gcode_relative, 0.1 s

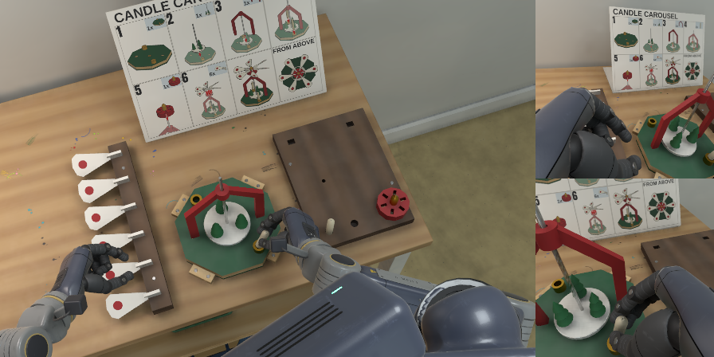R 423 -57 70, 30 55 -78, 86 -50 -2, 6, tips 15 34 124, 24 54 125, 7 57 125, -10 42 56, -22 41 51. L 407 202 182, 6 -71 -70, -100 1 -9, 8, tips 15 -31 124, 16 -63 125, 6 -44 75, -10 -40 66, -21 -39 60. Base. Camera -37 88 1307, 42 -14 -90, -32 -95 -1

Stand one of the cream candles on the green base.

T1 G91 G1 X0.9 Y1.4 Z-0.4 A-1.3 B0.7 C0.0 S0.0
T2 G91 G1 X0.0 Y0.0 Z0.0 A0.0 B0.0 C0.0 S7.9
